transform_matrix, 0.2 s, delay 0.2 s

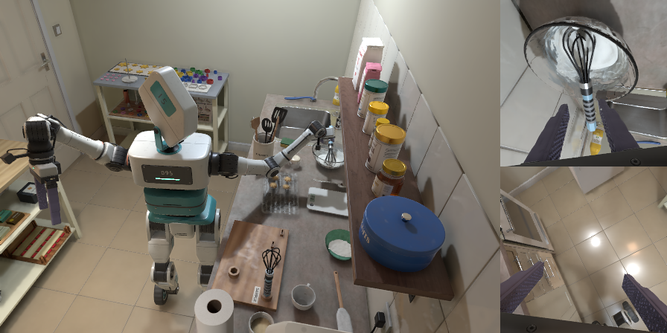R 487 -280 409, 34 0 -94, -66 -71 -25, 128. L -385 764 171, -63 42 -65, -24 -90 -36, 48. Base. Camera 1213 342 1193, -79 0 -61, -3 100 4
right matrix: 0.663 -0.665 0.344 0.487 -0.709 -0.705 0.003 -0.280 0.241 -0.246 -0.939 0.409; gripper: 0.128
left matrix: 0.743 -0.237 -0.626 -0.385 0.070 -0.903 0.425 0.764 -0.666 -0.359 -0.654 0.171; gripper: 0.048
base: 0.000 0.000 0.000

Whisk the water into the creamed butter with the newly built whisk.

left matrix: 0.743 -0.237 -0.626 -0.386 0.070 -0.903 0.425 0.764 -0.666 -0.360 -0.654 0.173
